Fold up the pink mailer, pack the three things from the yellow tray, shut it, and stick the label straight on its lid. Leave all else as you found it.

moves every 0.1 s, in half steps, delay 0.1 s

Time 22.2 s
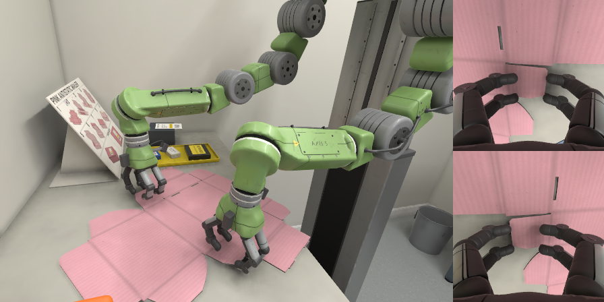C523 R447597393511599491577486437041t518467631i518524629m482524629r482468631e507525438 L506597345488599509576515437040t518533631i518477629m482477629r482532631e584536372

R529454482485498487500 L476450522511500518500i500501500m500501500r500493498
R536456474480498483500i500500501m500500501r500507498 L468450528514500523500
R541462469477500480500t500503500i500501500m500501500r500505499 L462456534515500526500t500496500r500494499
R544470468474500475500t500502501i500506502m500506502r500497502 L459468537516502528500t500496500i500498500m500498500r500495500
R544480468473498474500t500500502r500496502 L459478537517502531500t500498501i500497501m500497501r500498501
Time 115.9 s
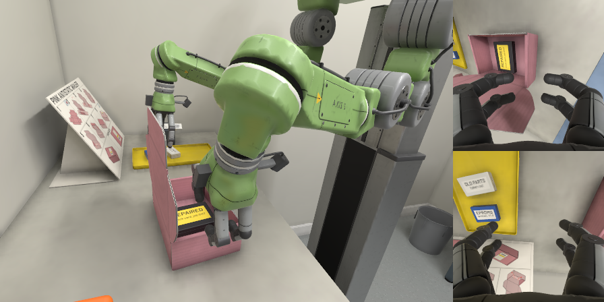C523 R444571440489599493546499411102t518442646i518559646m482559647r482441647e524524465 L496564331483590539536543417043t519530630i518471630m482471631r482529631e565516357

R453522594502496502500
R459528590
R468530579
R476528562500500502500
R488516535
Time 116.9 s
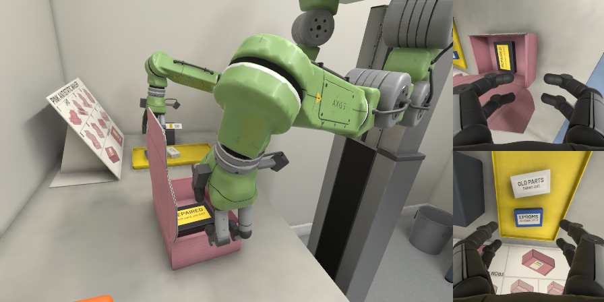C523 R433579463488599493548500412102t518442646i518559646m482559647r482441647e517525474 L496564331483590539536543417043t519530630i518471630m482471631r482529631e565516357

hold
R502496500
hold
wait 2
R498528498500498500500t500504500i500495500m500496500r500505500
R496558496
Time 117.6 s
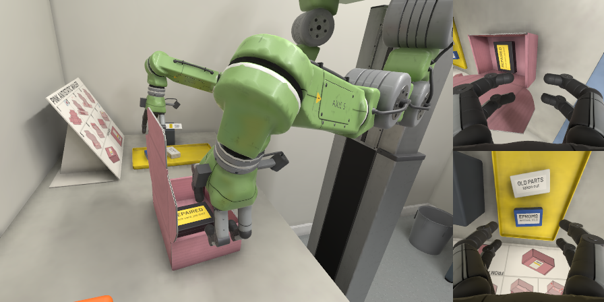C523 R433581463488599493548500412100t518442646i518558646m482558647r482442647e517526474 L496564331483590539536543417043t519530630i518471630m482471631r482529631e565516357

R496570496i500494500m500496500
R498564498t500503500i500496500m500496500r500503500
R500552498
R502540500r500502500
R504522500t500504501i500490501m500491501r500510501
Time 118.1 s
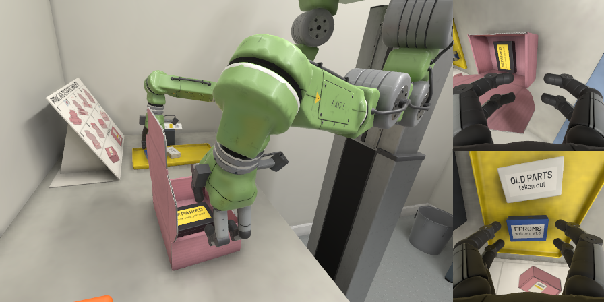C523 R432596462488599493548500413090t518447646i518552646m482553647r482447647e516531474 L496565331483590539536543417043t519530630i518471630m482471631r482529631e565516357

R504508502t501500500i500499500m500499500r500501500
Rt500504500i500492500m500493500r500507500
Rt500499499i500501500m500503499r500496499
Rt500501500i500497501m500499500r500502500
R502502502t500504500i500494500m500496498r500505498
Rt500506500i500494500m500495500r500505500
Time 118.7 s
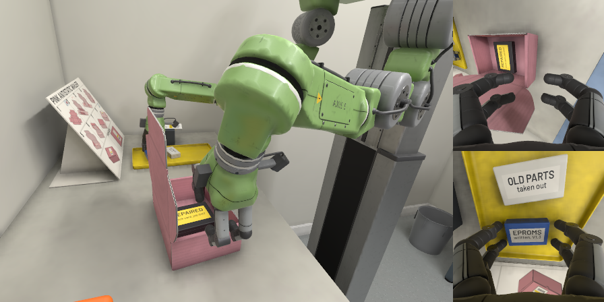C523 R432597462488599493548499412086t518449646i518551646m482549647r482451647e516531474 L496565331483590539536543417043t519530630i518471630m482471631r482529631e565516357

Rm500495499r500505498
Rt500504500i500494499m500493493r500506493
Ri500494498m500494493
Ri500493496m500498497r500502497
Rt500505495i500493493m500501503r500499503
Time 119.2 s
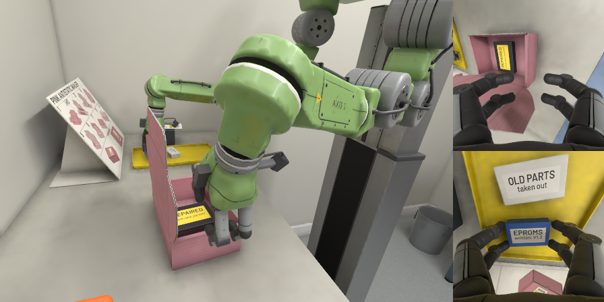C523 R432597462488599493548500412073t518455646i518543645m482542641r482459640e516531474 L496565331483590539536543417043t519530630i518471630m482471631r482529631e565516357

Rt500506493i500495493
Ri500500501
Rt500504503i500494502m500492498r500509498
Rt500507504i500487501m500485496r500515496
Rt500511503i500480496m500480494r500519494
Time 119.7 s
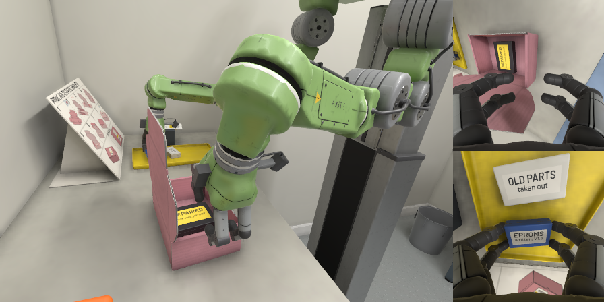C523 R432598462488599493548500412067t518458643i518541642m482542643r482459643e517531474 L496564331484590539536543417043t519530630i518471630m482471631r482529631e565516357

Rt500512500i500482496m500483496r500518496
R502498500m500484497
R502486500
R502470500
R502444502
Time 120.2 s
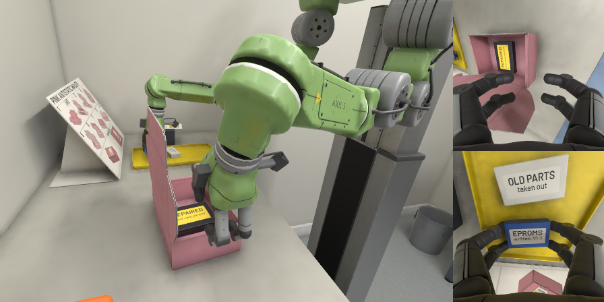C523 R432596462488599493548500412065t518458645i518539642m482540642r482459642e517530474 L496565331484590539536543417043t519530630i518471630m482471631r482529631e565516357

R502426502
R502414500
R502418500
R502446500
hold
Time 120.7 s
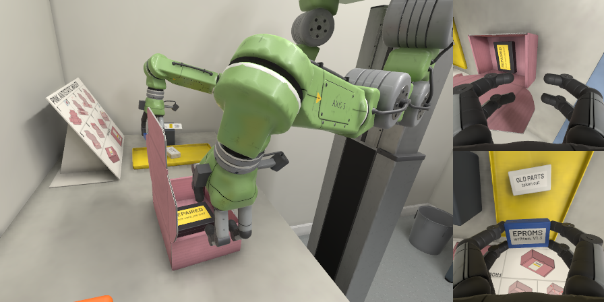C523 R432577462487599493548500412065t518458645i518539642m482540642r482459642e516524474 L496564331483590539536543417043t519530630i518471630m482471631r482529631e565516357

R502498502
hold
hold
hold
R515488471
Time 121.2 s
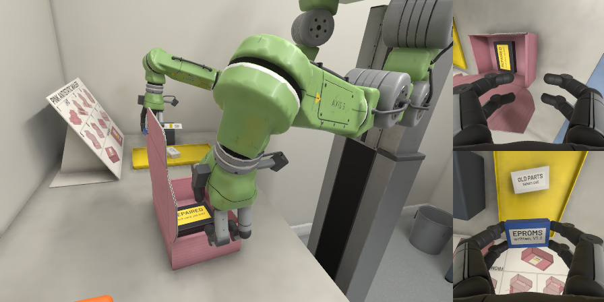C523 R432576462488599493548500412065t518458645i518539642m482540642r482459642e516523474 L496564331484590539536543417043t519530630i518471630m482471631r482529631e565516357

R530478441500502500500
R542472418
R549472408500504500500
R560478405500504500500
R568486406500504500500t500512498m500485498
